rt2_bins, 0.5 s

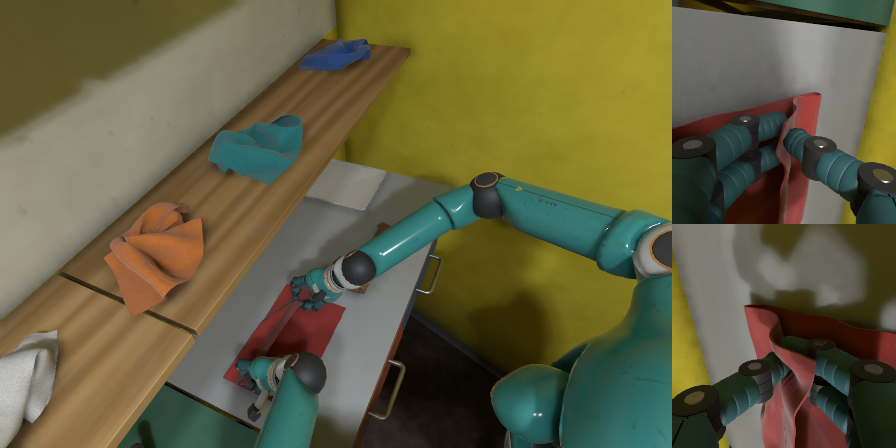R 650 -121 845, 67 13 -73, -73 -6 -68, 0, tips 0 -5 145, 12 4 145, -12 7 147. L 628 95 848, 69 4 -72, 72 7 69, 0, tips 0 8 144, 12 -6 146, -12 -5 147. Base. Camera 235 281 1659, 40 -58 -71, -86 -51 -7

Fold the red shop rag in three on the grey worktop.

0 120 127 135 126 134 128 193 128 117 129 128 137 128 128 137 128 121 127 135 127 134 128 194 128 137 129 128 119 129 128 118 129 128 128 128
